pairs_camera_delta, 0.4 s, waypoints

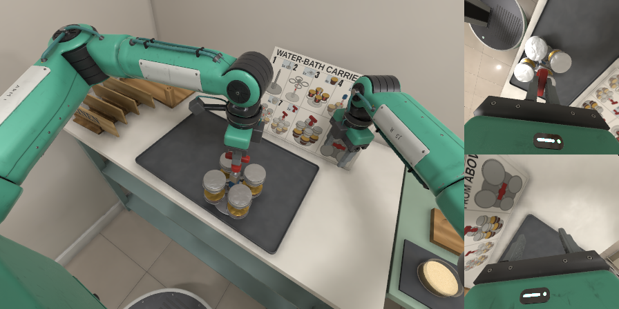R 301 -7 651, -6 63 77, 20 77 -61, 71. L 13 5 534, -6 63 78, 23 -75 62, 15. Base. Camera 628, 6 -63 -77

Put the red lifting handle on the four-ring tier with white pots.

R: position x=+0 y=-1 z=+0 rotation rx=+0.0 ry=+0.8 rz=+0.3 | L: position x=-2 y=+2 z=+3 grip=-6 | base forward=+0 left=+0 turn_left=+0.0
